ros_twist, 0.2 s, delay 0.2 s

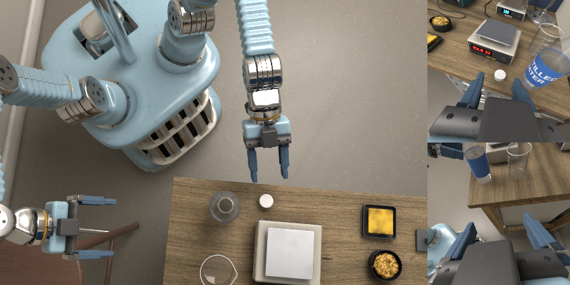R 433 -314 99, 50 58 -64, 76 -65 0, 94. L 565 23 72, 71 -46 -53, -55 -84 0, 56. Camera 580 -146 998, -15 13 -98, 65 76 0

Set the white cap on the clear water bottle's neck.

right_twist: {linear: {x: 0.012, y: 0.009, z: 0.005}, angular: {x: 0.04, y: -0.02, z: 0.04}}
right_gripper: {position: 0.094}
left_twist: {linear: {x: 0.005, y: -0.002, z: 0.000}, angular: {x: -0.04, y: -0.05, z: -0.03}}
left_gripper: {position: 0.056}
